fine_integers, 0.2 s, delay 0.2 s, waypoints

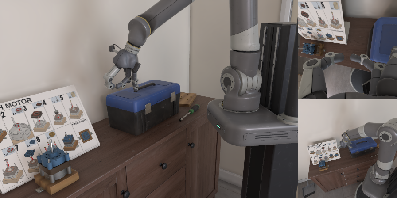R 545 -138 269, 45 -14 -88, -61 -77 -19, 16, tips 0 -21 158, 30 124 157, 0 19 160, -30 116 164. Base. Camera 474 915 555, -7 -95 -31, -100 8 -3
54502,-13837,26852,-28299,10511,-7541,1608,0,-2085,15771,3034,12421,15719,0,1854,16002,-3034,11614,16426,0,0,0

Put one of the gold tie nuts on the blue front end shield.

47360,-22227,27256,-28859,10312,-8117,1600,0,-2126,15747,3034,12497,15742,0,1876,15962,-3034,12172,15921,20,-2,6
